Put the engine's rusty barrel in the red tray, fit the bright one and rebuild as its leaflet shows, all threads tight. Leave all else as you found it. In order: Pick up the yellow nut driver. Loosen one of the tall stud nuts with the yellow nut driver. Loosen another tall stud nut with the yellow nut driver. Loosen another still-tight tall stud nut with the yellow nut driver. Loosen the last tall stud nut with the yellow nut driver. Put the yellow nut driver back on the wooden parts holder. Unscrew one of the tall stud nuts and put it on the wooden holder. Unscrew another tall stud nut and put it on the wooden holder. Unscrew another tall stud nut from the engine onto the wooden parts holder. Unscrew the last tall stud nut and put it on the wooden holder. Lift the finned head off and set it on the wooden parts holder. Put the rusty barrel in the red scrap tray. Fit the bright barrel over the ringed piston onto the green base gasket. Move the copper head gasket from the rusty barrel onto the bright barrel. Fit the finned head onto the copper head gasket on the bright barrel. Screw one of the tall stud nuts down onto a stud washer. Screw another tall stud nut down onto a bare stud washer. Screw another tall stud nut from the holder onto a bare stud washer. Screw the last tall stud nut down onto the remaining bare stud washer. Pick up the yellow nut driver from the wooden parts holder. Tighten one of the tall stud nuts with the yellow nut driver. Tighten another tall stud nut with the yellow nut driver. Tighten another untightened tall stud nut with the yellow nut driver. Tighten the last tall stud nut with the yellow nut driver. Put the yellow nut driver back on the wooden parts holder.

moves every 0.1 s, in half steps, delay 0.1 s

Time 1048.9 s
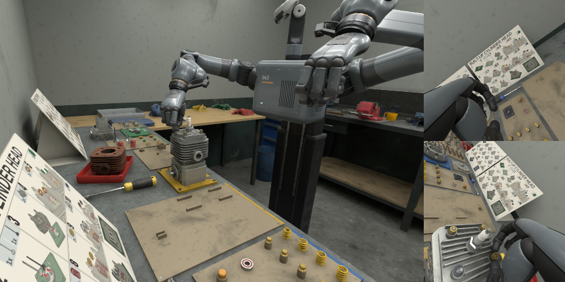C517 R467549441500600501479501402006t517531606i525562609m506544566r487542558e468489554 L546514359500600500577500564006t517470608i525438609m506456575r487460566e650479406

R500496496500414498500t501500501m500500505r500499505e492532473
R502496496500408498500m500500504r500499504
R502498496500418498500t501500500r500500503
R502498498500454498500m500500502
R502498500r500500501
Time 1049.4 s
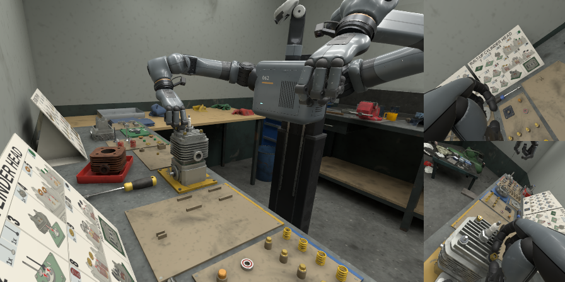C517 R466549440500600500555500417006t517531608i525563609m506544574r487540566e466496546 L546514359500600500577500564006t517470608i525438609m506456575r487460566e650480406

hold
hold
hold
Rt500501500i500498500
Rt500504500i500495500
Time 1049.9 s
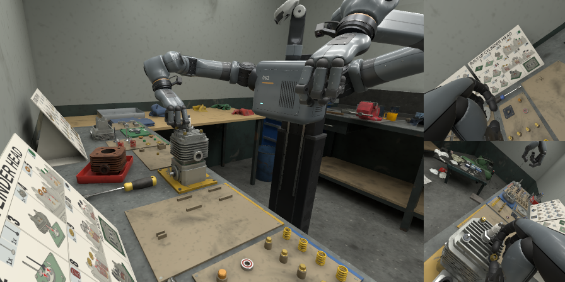C517 R467549440500600500560500420006t518530607i525562609m506544575r487540567e466496544 L546514359500600500577500564006t517470608i525438609m506456575r487460566e650480406

Ri500495500
Rt500504500i500495500
R500500502i500500499
R498500502500502500500t500499500
Rt500501498i499495497m500500499r500500499
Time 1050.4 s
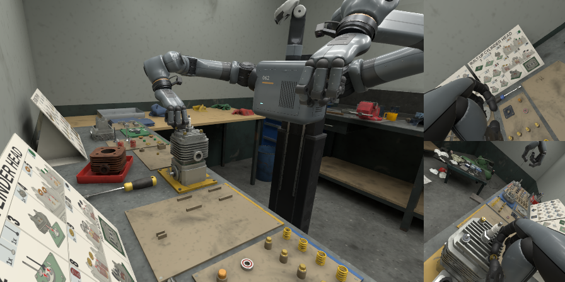C517 R467549440500600500560500420000t517535608i525559609m506544575r487540567e466496544 L547514359500600500577500564006t517470608i525438609m506456575r487460566e650480406

R500500500500502500500t500505497i499491496m500500497r500500497
R500500500500504500500t501508496i499489495
R498500502500510500500m500500497r500500497
R496502504500542500500i499491496m500500497r500500497
R496502504500576502500t502508497i499490495m500500497r500500497
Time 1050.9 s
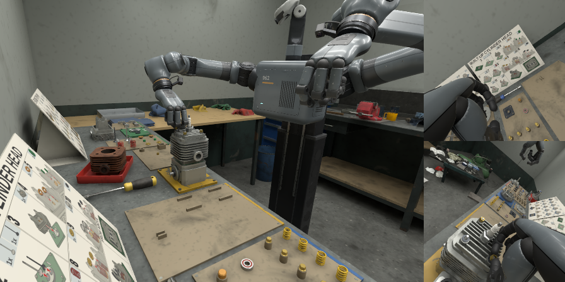C517 R467549440500600501553501415000t517535606i525557609m506544571r487540563e467495547 L547515359500600500577500564006t517470608i525438609m506456575r487460566e650480406

R496502504498586502500m500500497r500500497
R499502506498584500500i499490494m500500497r500500497
R500504506500586500500m500500497e502502522
R500504506500590500500m500500497r500501498
R502504506498594502500
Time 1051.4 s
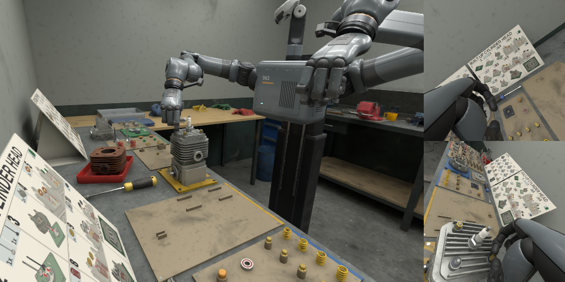C517 R467549441500600501477501403000t516536606i525557609m506544566r487540559e468492554 L547514359500600500577500564006t517470608i525438609m506456575r487460566e650479406

R502504506498598502500m500501498r500501499
R504504504500600502500
R504504504500600502500m500501498r500501499
R504502504500580502500
R504502502500542502500
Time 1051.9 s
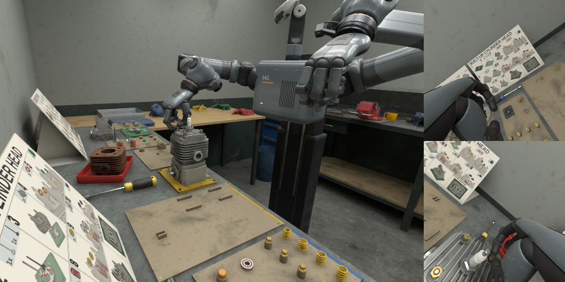C517 R467549442500600500409500458000t516536606i525556609m506545563r487542557e467495540 L546515359500600500577500564006t517470608i525438609m506456575r487460566e650479406

R502502502500512500500
R502502502
hold
R502502502500498500500t502504499i500494497
R500504502500494500500t500501500i500499500
